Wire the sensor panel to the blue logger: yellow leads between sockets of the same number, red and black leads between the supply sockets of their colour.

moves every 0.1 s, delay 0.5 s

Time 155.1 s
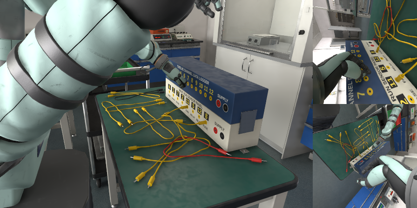C523 R526504374554580475476544587008t513525605i513554605m506537563e495496307 L523577469558577527452505588000t508458601i517464603m505463561e421524498

Li499491500
Lt501502501
Li499497499
Lt502500501i499498499
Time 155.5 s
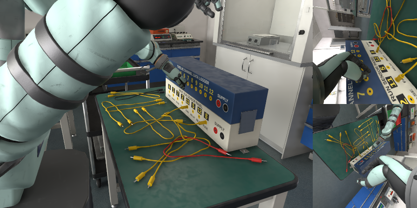C523 R526504374554580475476544587008t513525605i513554605m506537563e495496307 L523577469558577527452505588000t509466602i516457606m505463561e421524498

Li498499499
hold
Li499500500
Lt501500500i499500500
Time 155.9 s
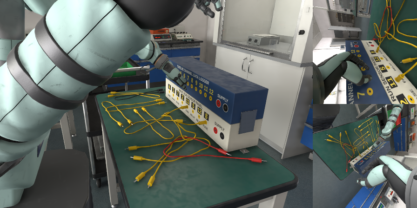C523 R526504374554580475476544587008t513525605i513554605m506537563e495496307 L523577469558577527452505588008t510476604i515447606m505463562e421524498

hold
L498497498
L497494497
L495490497
L493487496
L490490497501498500500
L487500501501495501500
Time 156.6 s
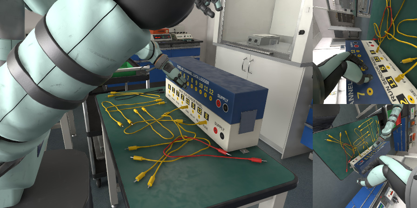C523 R526504374554580475476544587008t513524605i513554605m506537563e495496307 L523577469558577527452505588008t512476604i513446606m505463562e421524498

L485512506501493501500
L484526511502490501500
L484535513502489501500
L484537514502489502500
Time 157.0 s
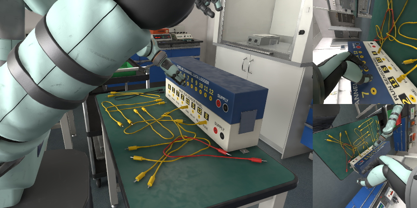C523 R526504374554580475476544587008t513525605i513554605m506537563e495496307 L521573468558577527452505587008t512476604i513446606m505463562e418523498

L484536514502488502500
L485533512502489501500
L488527510501491501500
L491518507501494501500
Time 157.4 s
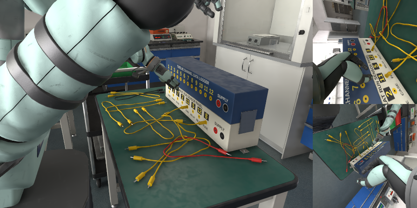C523 R526504374554580475476544587008t513524605i513554605m506537563e495496307 L514582472553577536441503581008t512476604i513446606m505463562e414523499

L495510504501496501500
hold
L499499499
hold
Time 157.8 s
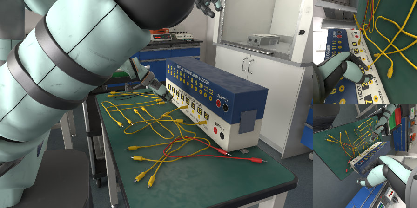C523 R526504374554580475476544587008t513525605i513554605m506537563e495496307 L508598479544577546428499570008t512476604i513446606m505463562e412529501

hold
L499502499
L499507499
L500514499501500499500
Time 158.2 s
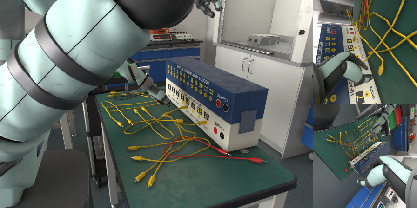C523 R526504374554580475476544587008t513525605i513554605m506537563e495496307 L506602481541577549425498566008t512476604i513446606m505463562e412532501

L500518499
L499517499
L499513499
L499509499
L499504499
